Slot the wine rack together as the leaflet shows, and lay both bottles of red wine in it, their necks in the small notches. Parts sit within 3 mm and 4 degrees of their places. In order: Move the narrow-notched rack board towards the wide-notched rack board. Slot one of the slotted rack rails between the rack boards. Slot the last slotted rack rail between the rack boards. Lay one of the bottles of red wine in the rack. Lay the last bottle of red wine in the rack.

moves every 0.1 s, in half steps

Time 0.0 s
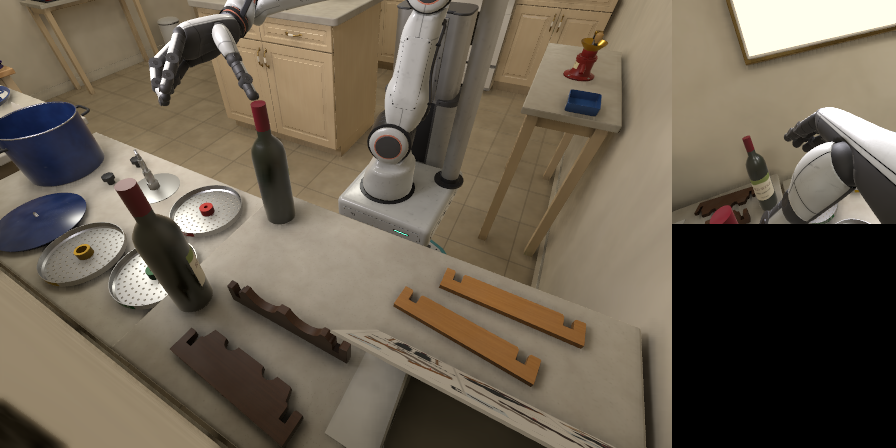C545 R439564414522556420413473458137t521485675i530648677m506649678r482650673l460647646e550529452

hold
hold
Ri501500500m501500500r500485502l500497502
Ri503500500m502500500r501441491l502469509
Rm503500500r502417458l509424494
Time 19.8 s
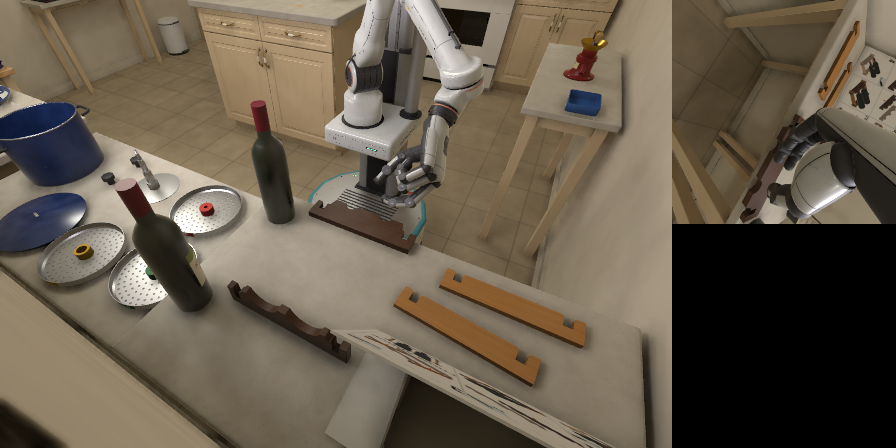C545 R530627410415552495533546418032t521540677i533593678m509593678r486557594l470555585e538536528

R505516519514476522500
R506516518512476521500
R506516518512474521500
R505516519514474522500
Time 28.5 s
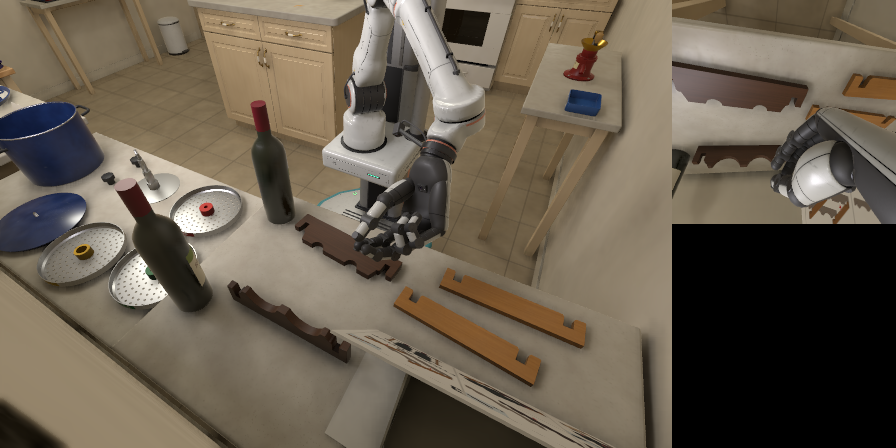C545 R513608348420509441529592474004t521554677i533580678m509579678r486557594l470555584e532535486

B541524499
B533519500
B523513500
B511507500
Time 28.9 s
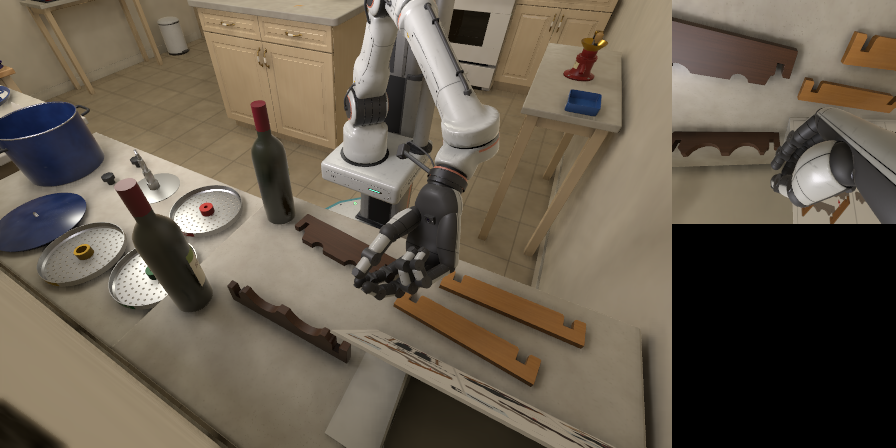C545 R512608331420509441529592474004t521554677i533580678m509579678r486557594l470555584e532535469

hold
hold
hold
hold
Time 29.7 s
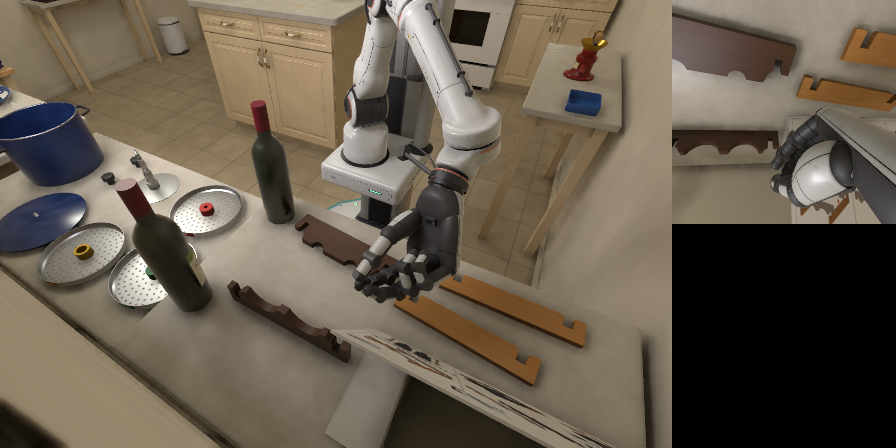C545 R513608330419509441530592474006t521553677i533580678m509580678r486557594l470555584e532535468

R499488506491512489500t500488500i500511500m500512500
R500488510489520483500t500484500i500516500m500515500
R500492516488524481500t500483500i500517500m500516500
R498496520486526478500t500483500i500517500m500517500
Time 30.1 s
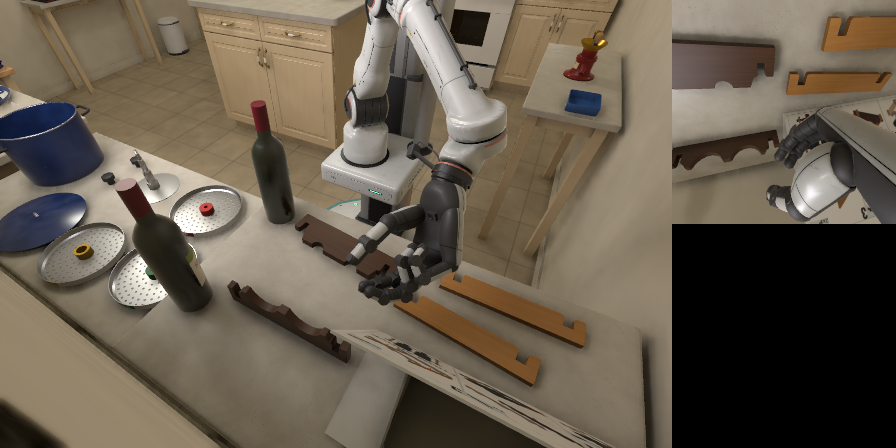C545 R512607333413515453536585461045t521534677i533600678m509599678r486557594l470555584e532535468

R496500521486526478500t500483500i500517500m500517500
R494502522486526478500t500483500i500516500m500517500
R496504524486524478500t500487500i500512500m500512500
R496504524486524478500
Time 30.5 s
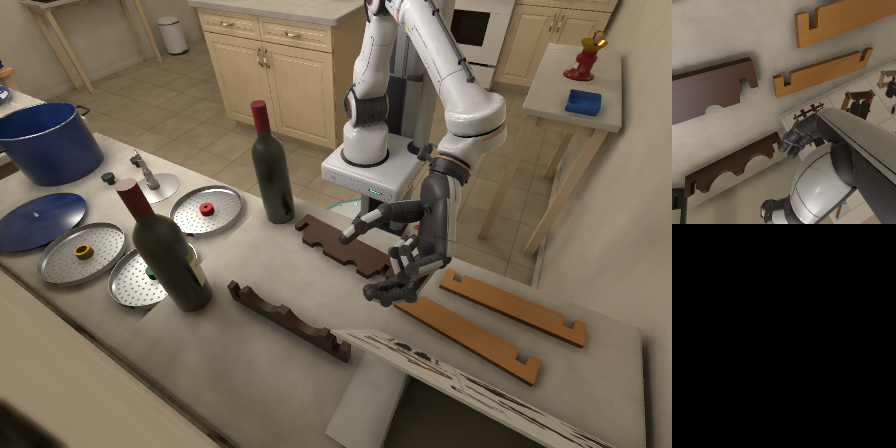C545 R511608339409526469540573445084t521514677i533619678m509619678r486557594l470555584e532534469

R494506525486526478500
R494506525486526478500
R493506523486526478500
R491506525486526478500
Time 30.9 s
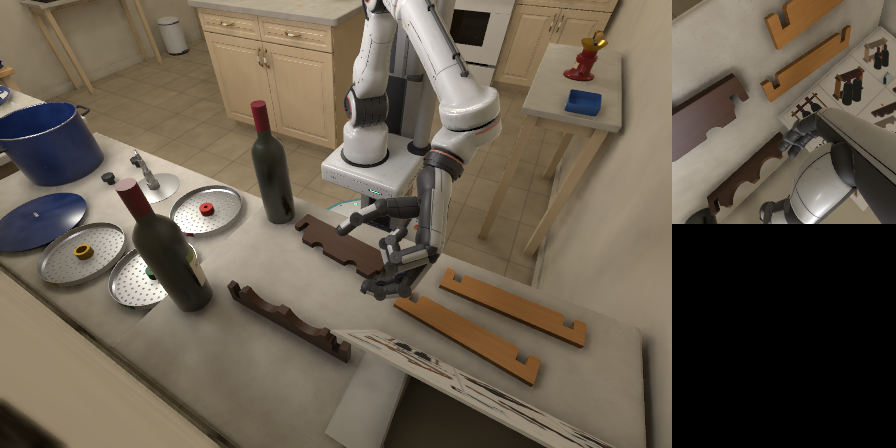C545 R510610344409538483538560429086t521513677i533620678m509620678r486557594l470555584e531533471

R493508526487526480500
R493506526487526480500
R493506526487526477500
R491506525487526477500
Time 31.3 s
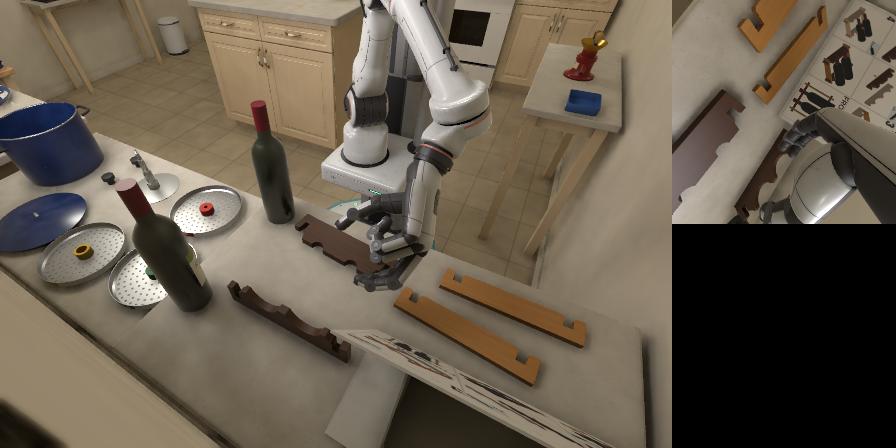C545 R509613350415552497531546417086t521513677i533620678m509620678r486557594l470555584e530532474

R491506525486526478500
R491506525486526478500
R491506527487524480500
R491508527487526480500
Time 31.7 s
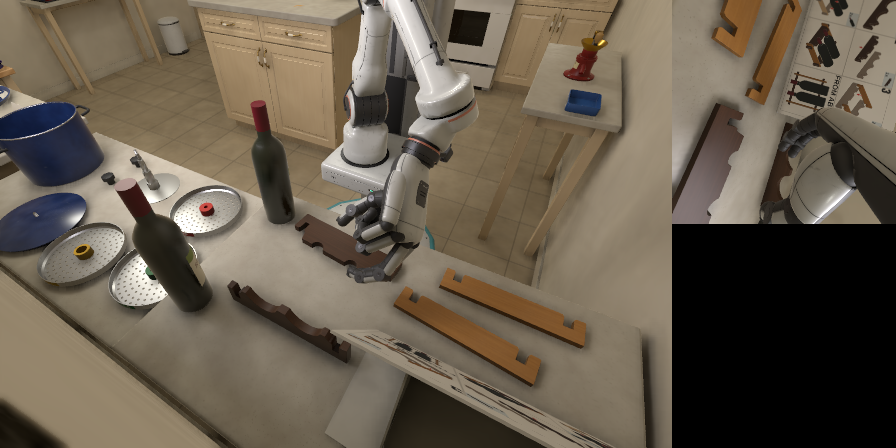C545 R508616356424565506520532408086t521513677i533620678m509620678r486557594l470555584e528531479

R490506526486526478500
R489506524486526478500
R490506526486526478500
R490508526486526478500
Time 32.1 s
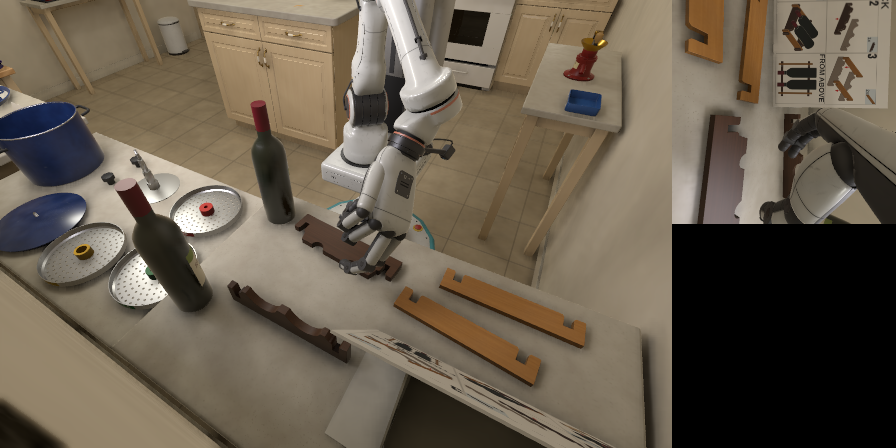C545 R507618362438577512505519402086t521513677i533620678m509620678r486557594l470555584e526530484

R489506524487524480500
R490506526487526480500
R490506526486526478500
R489506524486526478500
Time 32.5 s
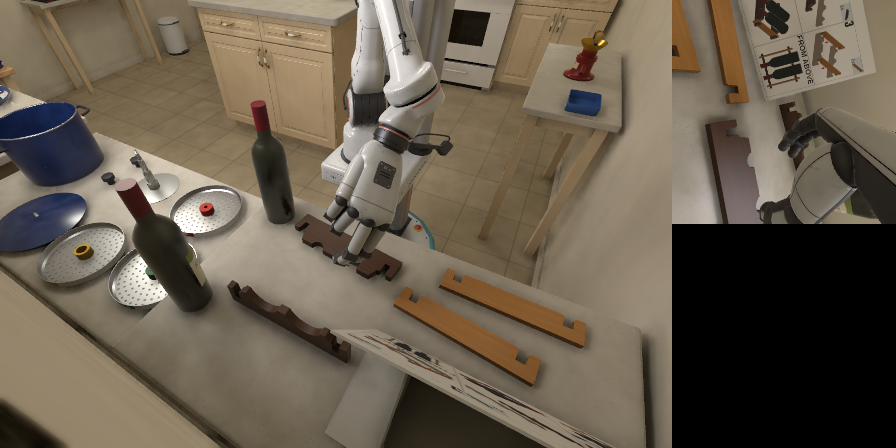C545 R505621367454588513488509401086t521513677i533620678m509620678r486557594l470555584e525529490

R489508524486526478500
R489508524486526478500
R489508524487524480500
R489508524487524480500
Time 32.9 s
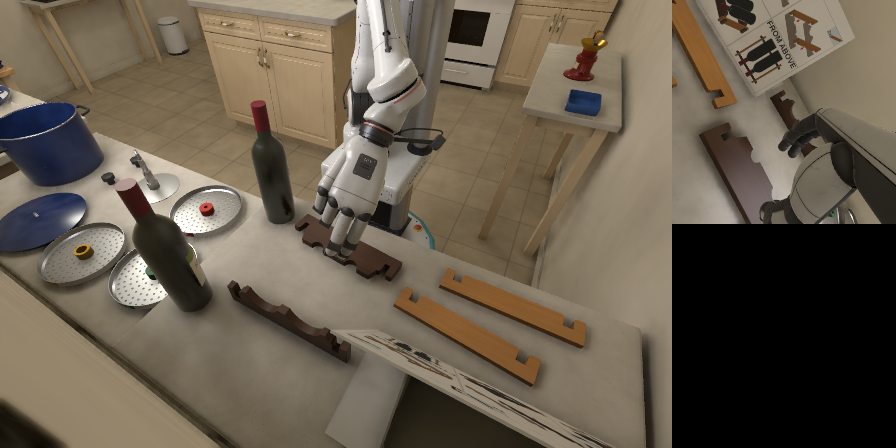C545 R504623372471595511470502405086t521513677i533620678m509620678r486557594l470555584e524528496

R490510523487526477500
R490510520486526478500
R489512519487526480500
R491512517487524480500
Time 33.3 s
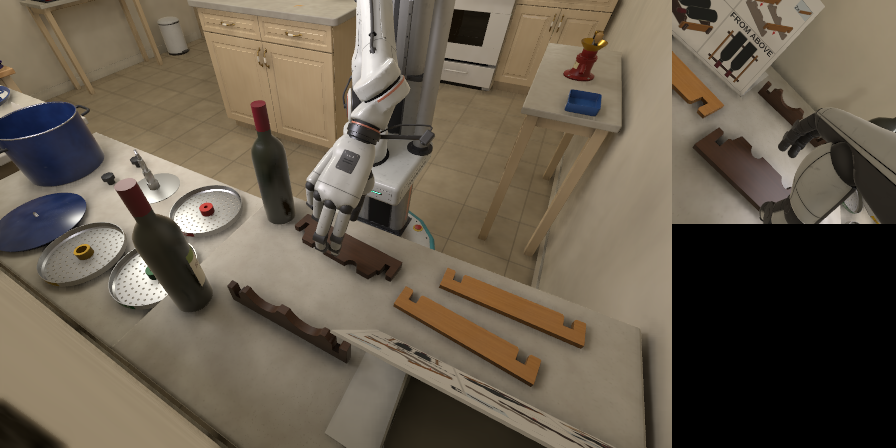C545 R503626375489599504451498413086t521513677i533620678m509620678r486557594l470555584e524528502

R491514515488522481500
R495512509492518486500
R497510505494512489500
R498504501496506495500
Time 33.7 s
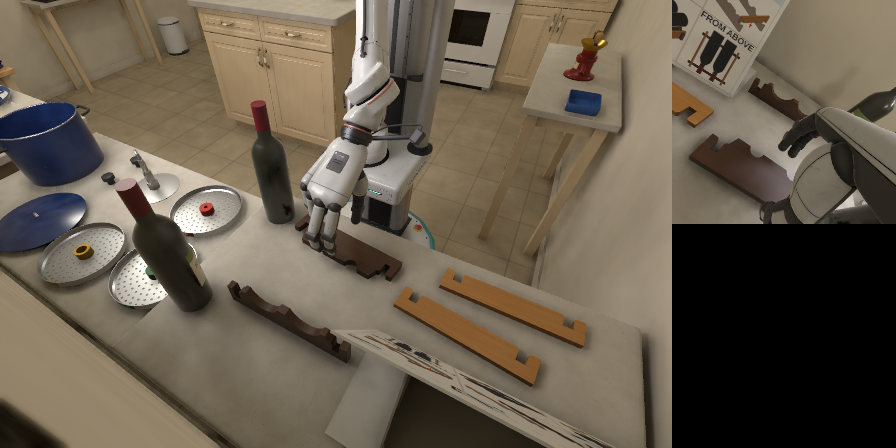C545 R503629376499600499441498419086t521513677i533620678m509620678r486557594l470555584e524528504

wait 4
R500500503
hold
hold
hold
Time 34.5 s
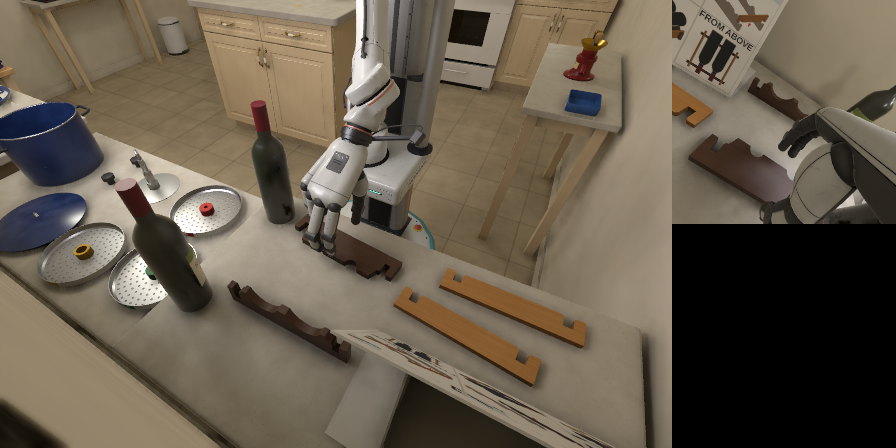C545 R503629377499600499441498419086t521513677i533620678m509620678r486557594l470555584e524528504

R501512502
R503526500
R504534499
R504532499
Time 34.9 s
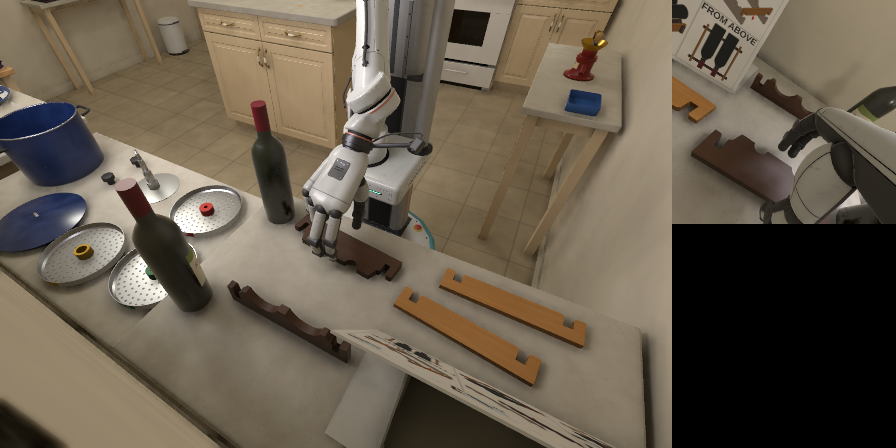C545 R503634376499600499441498419086t521513677i533620678m509620678r486557594l470555584e524528502

R501530502
R498524501
R498512501
hold
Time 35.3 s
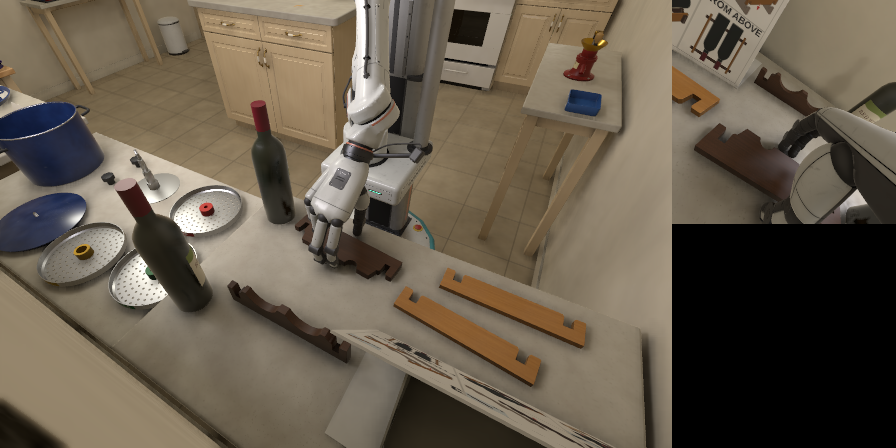C545 R504638376499600499441498419087t521512677i533620678m509620678r486557594l470555584e523528500

hold
Rt501507500i500495500m500494500
Rt501513500i500489500m500489500
Rt501513500i500488500m500488500
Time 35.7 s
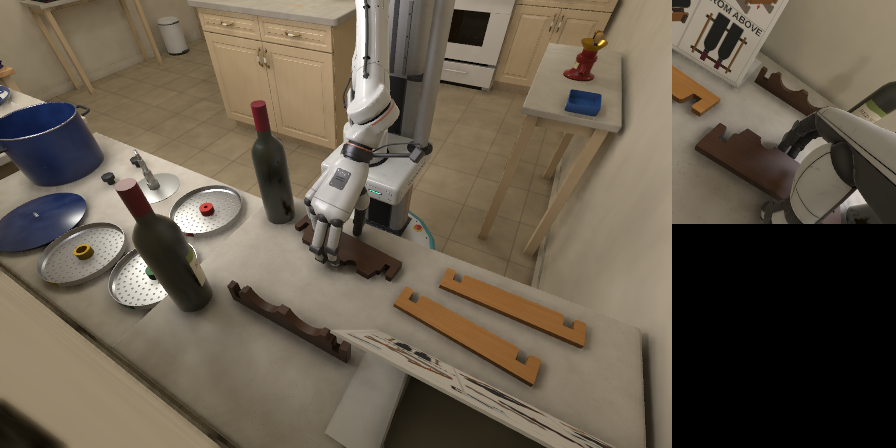C545 R504638376500600499441499419082t521514677i533617678m509616678r486557594l470555584e523528499

Rt500512500i500488500m500502500
Rt501500500i500500499m500500499
Rt501506499i500499499m500497499r500501499l500500499
Rt501512499i499496499m500492499r500500496l501500496
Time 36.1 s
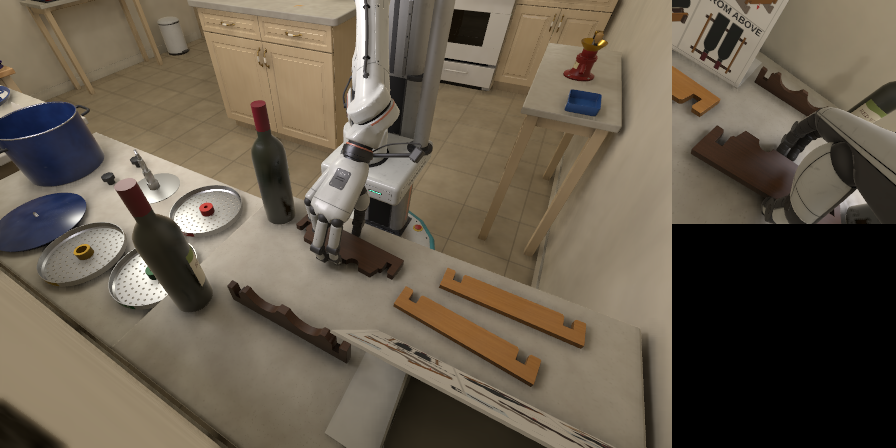C545 R504638376500600499441499419070t521519677i534610678m509611677r486557593l470555584e523528499

Rt501516499i499494500m500493499r500500496l501501496
Rr500500496l501501496
Rt501516498i500492499m500493499r500500496l501501496
Rt501516498m500492499r500501496
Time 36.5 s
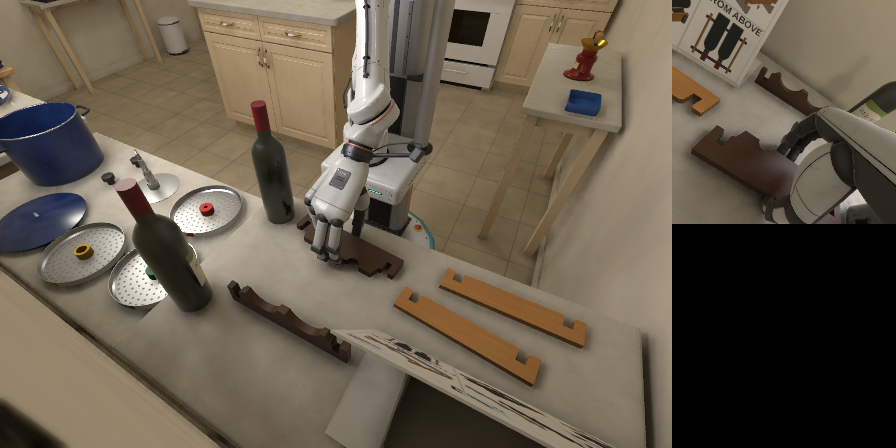C545 R504638376500600499441499419068t521520677i533609678m509609677r486557588l470557579e523528500

Rr500501496l500501497
Rt501517498r500501496l500501497
R498490501
R498466501r499501497l500501497
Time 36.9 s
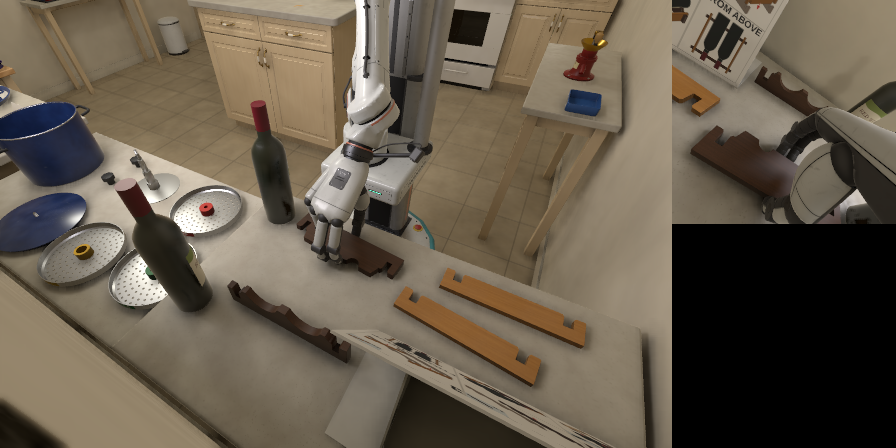C545 R504638376499600499441499419067t521520677i534608678m509608678r486558583l470558575e523528500

R501456502498506501500
R505468503500520500500r499502498l500501498
R508486504500532500500
R510490503500538500500
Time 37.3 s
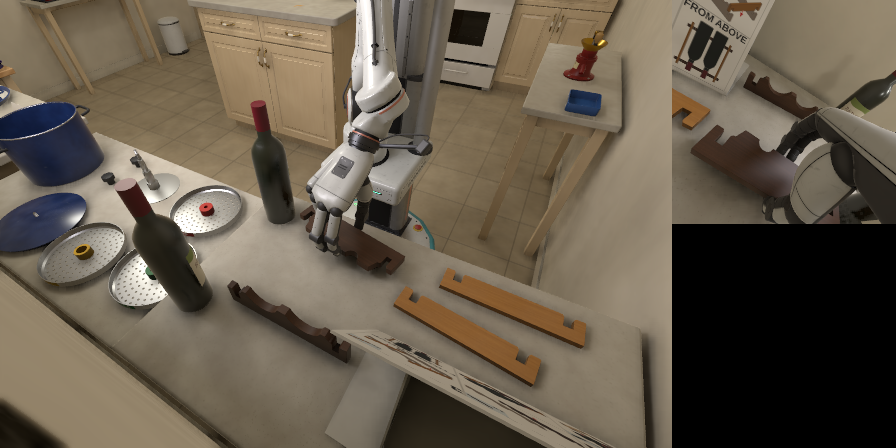C545 R505632377499600499430498428067t521520676i534608678m509609678r486560580l469559572e524528501

R509494505500538500500r500502499
R512496506500536500500
R511498507502536499500
R511498507502538499500
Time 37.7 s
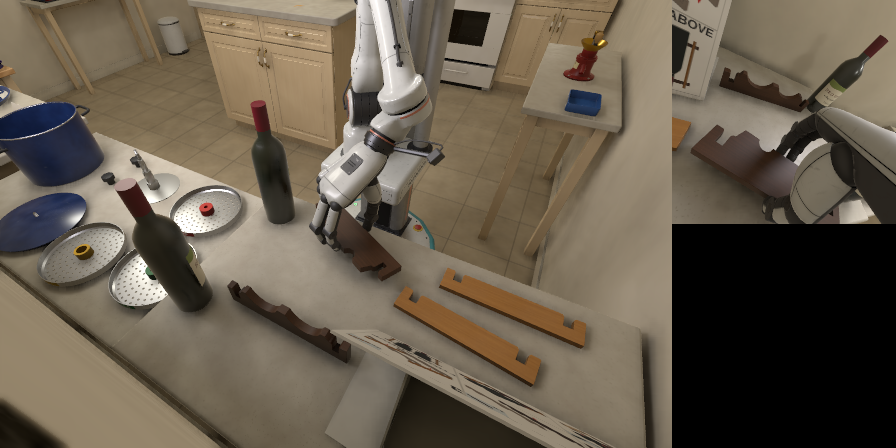C545 R507631378498600498413498451067t521520676i534608678m509609678r486561580l469559572e524528495

R511498507502538499500
R511498507502538499500
R511498507502538499500
R509496508502536499500
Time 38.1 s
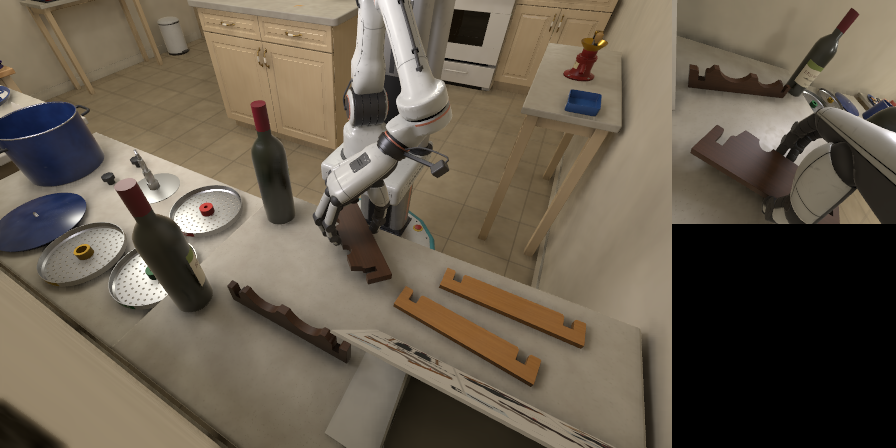C545 R510631379498600499403498478067t521520676i534608678m509609678r486561580l469559572e526529488

R510496510502536499500
R509498511502538499500
R507500509502536499500
R507498509502536499500
